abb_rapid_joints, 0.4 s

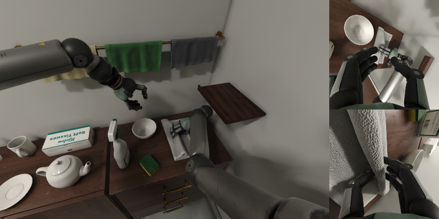R joints 41 -16 34 62 38 -108 -148, 639 -139 44, 4 70 -71, -9 71 69, 18, tips 0 -23 144, 23 3 148, 0 13 146, -23 4 148. L joints 108 33 -100 95 -54 10 -87, 639 29 320, 30 -47 -83, 32 -77 55, 30, tips 0 24 145, 23 -23 147, 0 -23 147, -23 -23 147. Torso joints 773. Base. Head -8 42. Camera 139 -11 707, 73 -10 -67, -14 -99 0
T_ROB_R: MoveAbsJ [41.0,-15.7,34.0,62.5,38.0,-107.6,-147.6], vmax, fine, tool0;
T_ROB_R: g_MoveTo 18.4;
T_ROB_R: Set_thumb [0.0,-23.0,144.4];
T_ROB_R: Set_index [23.0,3.3,147.7];
T_ROB_R: Set_middle [0.0,13.2,145.6];
T_ROB_R: Set_ring [-23.0,3.6,148.0];
T_ROB_L: MoveAbsJ [108.0,33.1,-100.4,95.3,-53.5,10.3,-87.1], vmax, fine, tool0;
T_ROB_L: g_MoveTo 30.1;
T_ROB_L: Set_thumb [0.0,24.4,144.8];
T_ROB_L: Set_index [23.0,-22.9,146.7];
T_ROB_L: Set_middle [0.0,-23.4,146.6];
T_ROB_L: Set_ring [-23.0,-23.1,146.5];
Set_torso [773.4];
Set_base [0.0,0.0,0.0];
Set_head [-8.0,41.9];

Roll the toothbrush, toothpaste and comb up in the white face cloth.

T_ROB_R: MoveAbsJ [35.7,-15.1,19.7,70.0,39.6,-105.8,-141.4], vmax, fine, tool0;
T_ROB_R: g_MoveTo 3.5;
T_ROB_R: Set_thumb [0.0,-18.4,143.3];
T_ROB_R: Set_index [23.0,-2.9,144.6];
T_ROB_R: Set_middle [0.0,13.9,145.7];
T_ROB_R: Set_ring [-23.0,-2.8,145.0];
T_ROB_L: g_MoveTo 30.3;
T_ROB_L: Set_thumb [0.0,25.4,145.4];
T_ROB_L: Set_index [23.0,-23.3,146.7];
T_ROB_L: Set_middle [0.0,-23.8,146.9];
T_ROB_L: Set_ring [-23.0,-23.9,146.4];
Set_base [-0.1,0.2,0.0];
